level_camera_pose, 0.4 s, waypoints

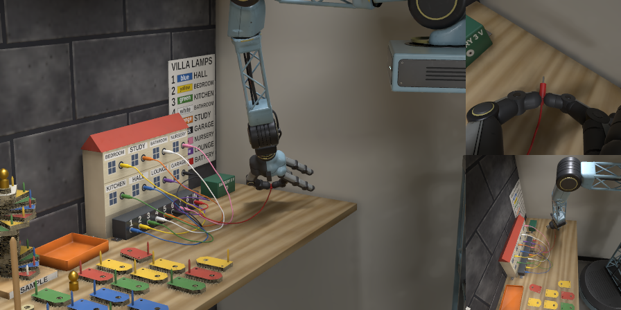R 126 652 2291, 13 76 63, 99 -13 -5, 3, tips 0 -15 159, 30 126 155, 0 11 161, -30 124 158. Base. Camera 709, 0 23 97, 100 0 0
R531663823513576563599487495003t500500500i500500500m500500500r500500500 B500500500

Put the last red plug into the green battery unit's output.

R523662828486576563593488535000t500517488i500499501m500473480r500502498
